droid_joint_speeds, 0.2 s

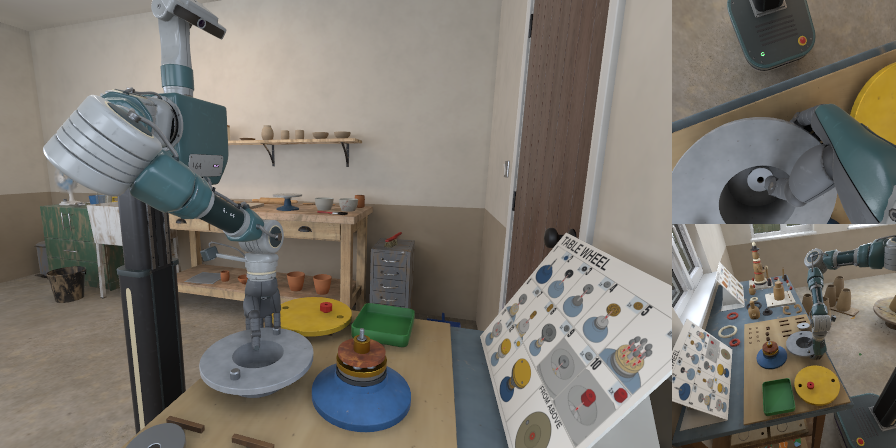R joints 75 48 -119 117 55 -67 -40, 369 -201 46, 36 -59 -72, -40 60 -69, 46, tips 15 16 124, 21 78 125, 4 77 125, -12 74 122, -27 75 110. Torso joints 797. Base. Camera 701 -738 400, -29 94 -17, 95 30 1

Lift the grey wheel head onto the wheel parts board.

[0.02, 0.02, 0.04, 0.10, 0.04, -0.01, 0.03, 0.41, 0.000, 0.000, 0.000, 0.000, 0.000, 0.000, 0.002, 0.016, -0.003, 0.000, 0.020, -0.001, 0.000, 0.018, 0.002, 0.000, 0.000, 0.000, 0.00]
